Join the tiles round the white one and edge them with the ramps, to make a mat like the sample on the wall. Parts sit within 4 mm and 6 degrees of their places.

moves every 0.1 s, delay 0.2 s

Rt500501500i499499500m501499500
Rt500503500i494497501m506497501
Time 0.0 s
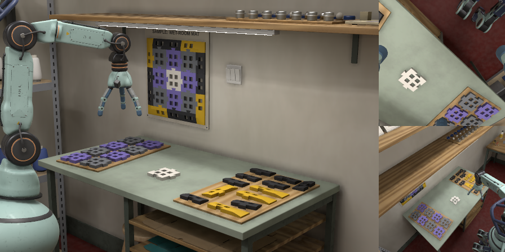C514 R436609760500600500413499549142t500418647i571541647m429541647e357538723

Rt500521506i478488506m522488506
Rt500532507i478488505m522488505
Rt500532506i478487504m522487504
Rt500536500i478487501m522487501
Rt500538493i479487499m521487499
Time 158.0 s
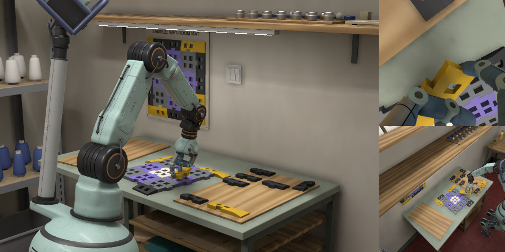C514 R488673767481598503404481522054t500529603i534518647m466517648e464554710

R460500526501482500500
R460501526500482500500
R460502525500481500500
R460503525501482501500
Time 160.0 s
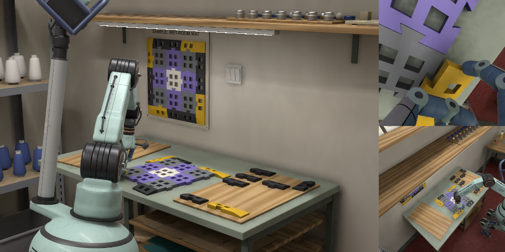C514 R431682803485598488426481436054t500529603i534518647m466517648e442572738

R500504500
R500506500
R500507500
R500507500
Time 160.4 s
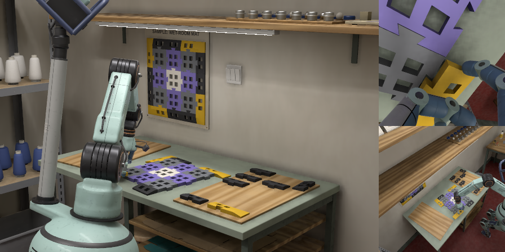C514 R431684803484598488426481435054t500528603i534518647m466517648e442572738

R500507500
R500506500
R500504500
R500503500
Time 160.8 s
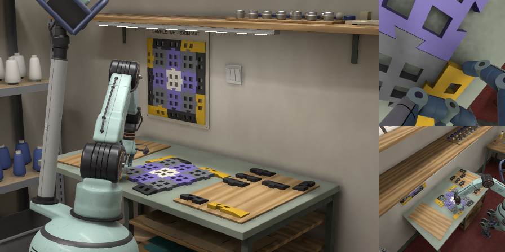C514 R431687803484598488426480435054t500529603i534518647m466517648e442574739

R500502500
hold
hold
Ri508504500m492504500
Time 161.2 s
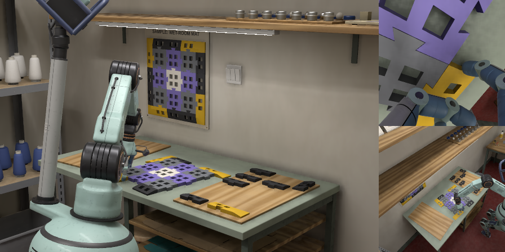C514 R431688803484598488426481435054t500529603i534518647m466517648e442574740

Ri513508500m487508500
Ri516509499m484509499
Ri510506499m489507499
Ri499500500m496503499
Ri494497501m502500500
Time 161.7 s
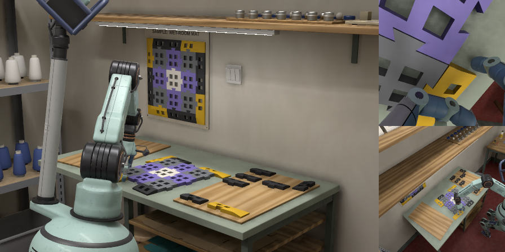C514 R431688803484598488426481435073t500528603i548526647m455524647e442574740

Ri493496501m507498500
Rm511496500
Rm508496500
Ri499500499m501500500
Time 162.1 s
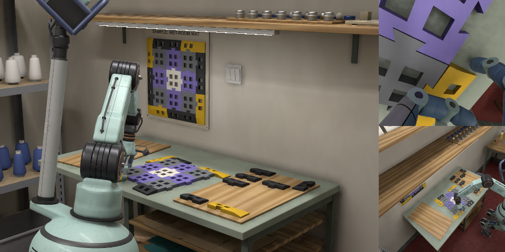C514 R431688803484598488426481435065t500529603i542523647m460522647e442574740

Rm497502500
Rm496502500
Ri500501500
R500495500
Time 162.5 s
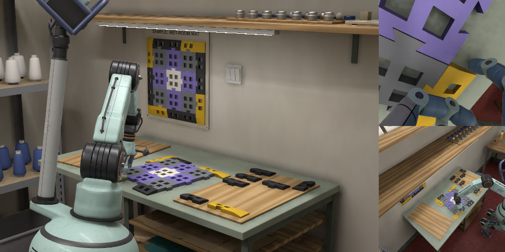C514 R431688803484598488426481435064t500528603i541522647m461522647e442574740

R500489500m499501500
R503485497500502500500
R507484493500505500500
R514485486500512499500
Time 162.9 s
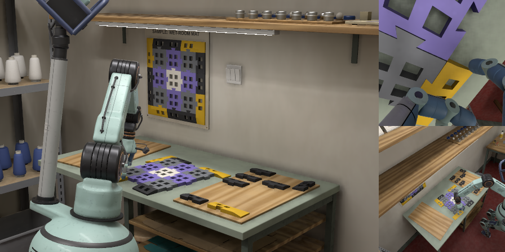C514 R431684802484598489426481436065t500529603i541523647m460523647e442572738

R520487479501520499500
R526488474501526499500
R530488470500529498500
R532489467500531498500
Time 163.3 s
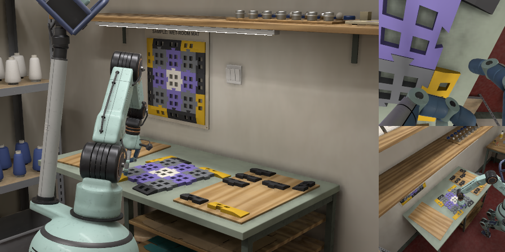C514 R439678794483598495411482459065t500529603i541523647m460523647e447563728

R532491467500531498500
R532493468499530498500
R533495468499530498500
R533495467499531498500
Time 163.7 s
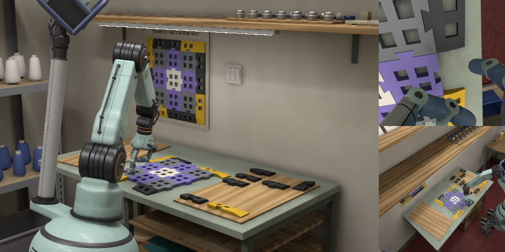C514 R454674780485599502401485504065t500528603i541523647m460523647e451553714

R532495467498531498500
R532496467498530498500
R532497468498530498500
R532498468498531498500
